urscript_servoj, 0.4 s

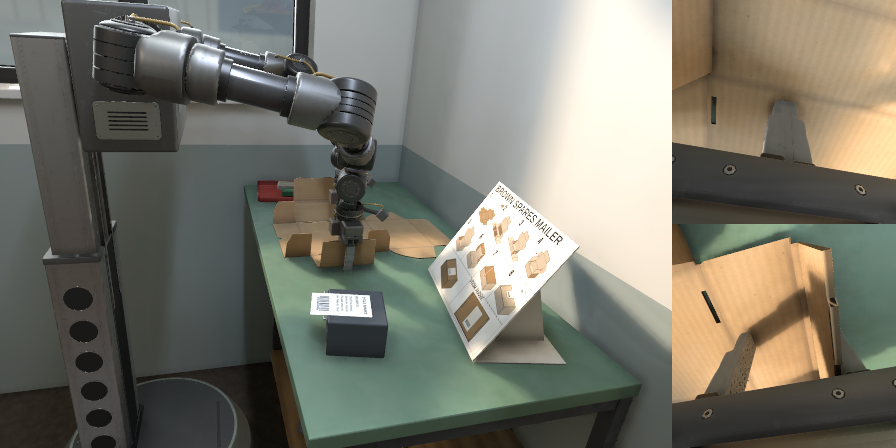R joints 81 12 -118 83 -56 -4 -19, 515 -111 865, 0 6 -100, 1 -100 -6, 60. L joints 82 4 -123 67 -56 5 -22, 566 102 865, 1 0 -100, 1 -100 0, 0. Torso joints 858. Base. Camera 203 -1137 1407, 24 89 -38, 97 -24 6
servoj([1.4164, 0.2088, -2.0655, 1.4451, -0.9739, -0.0652, -0.3384]) # right
rq_move(115) # right
servoj([1.4358, 0.0663, -2.1463, 1.1638, -0.9776, 0.0840, -0.3898]) # left
rq_move(255) # left
set_torso([0.858])
set_base([0.000, 0.000, 0.0000])

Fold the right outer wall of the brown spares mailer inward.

servoj([1.4322, 0.1938, -2.0516, 1.4523, -0.9957, -0.0566, -0.3169]) # right
servoj([1.4158, 0.0610, -2.1536, 1.1426, -0.9655, 0.0898, -0.3995]) # left
rq_move(254) # left
set_torso([0.857])
set_base([0.000, 0.000, 0.0002])
